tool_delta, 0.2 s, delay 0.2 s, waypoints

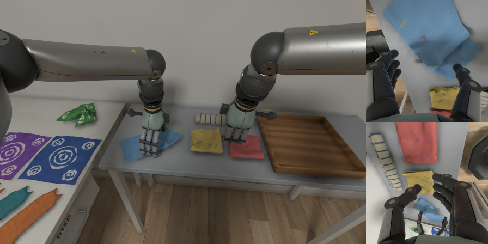R 160 416 429, -3 96 26, -10 26 -96, 24, tips 0 -21 145, 23 20 146, 0 20 146, -23 20 147. L -100 497 469, -2 100 -2, 28 2 96, 116, tips 0 67 145, 23 -66 147, 0 -66 146, -23 -66 146. Base. Camera 550, 0 66 76, 100 0 0

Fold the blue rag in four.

R501501500499500500501t500500500i500500500m500500500r500500500 L509505498500500517499t500500500i500500500m500500500r500500500 B500500500
